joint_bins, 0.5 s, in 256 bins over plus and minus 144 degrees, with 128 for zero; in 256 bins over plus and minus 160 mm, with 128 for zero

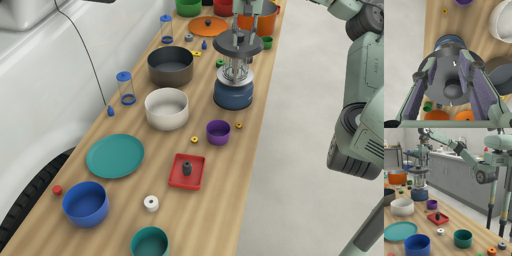R joints 64 118 -69 87 -61 110 -97, 686 -103 309, 1 -1 -100, 76 66 0, 36. Torso joints 614. Base. Camera 108 636 847, 52 -47 -71, -68 -74 -1

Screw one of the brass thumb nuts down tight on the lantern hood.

133 125 128 146 129 119 155 76 128 128 128 128
